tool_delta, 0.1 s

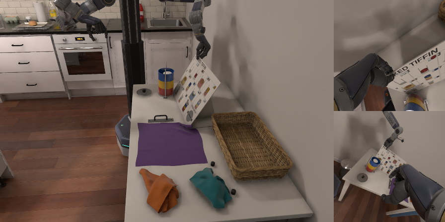R -371 364 1284, 21 98 1, 98 -21 0, 38, tips 15 10 124, 15 84 126, 6 44 74, -10 40 66, -21 39 59. L 201 505 1349, -33 94 -7, -92 -34 -18, 0, tips 16 -38 124, 22 -50 125, 4 -51 125, -12 -52 122, -27 -52 109. Base. Camera 1604, 0 55 83, 100 0 0

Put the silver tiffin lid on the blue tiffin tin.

R500500500500500500499t500500500i500500500m500500500r500500499l500500500 L497499499500500500500t502481492i498510495m500505498r501504498l500501499 B500500500
